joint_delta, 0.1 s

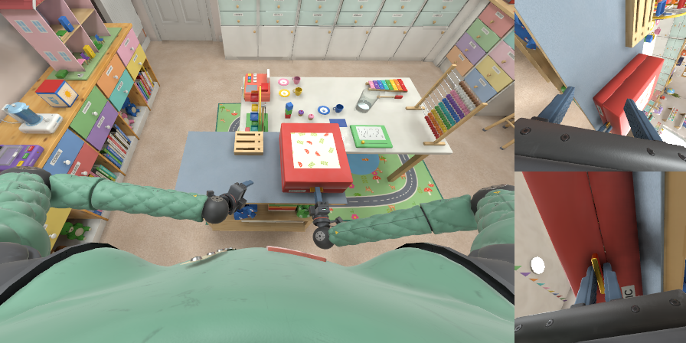R joints 39 51 -117 108 -66 -94 39, 492 -274 824, 100 -1 1, 1 0 -100, 12. L joints 45 48 -105 131 -14 -59 -12, 456 45 897, 60 -43 -67, 55 -39 74, 80. Torso joints 910. Base. Head 0 60. Camera 126 -1 1652, 49 0 -87, 0 -100 0

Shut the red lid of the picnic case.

R501503501506501502497499 L499500500501499499500500 B500500500
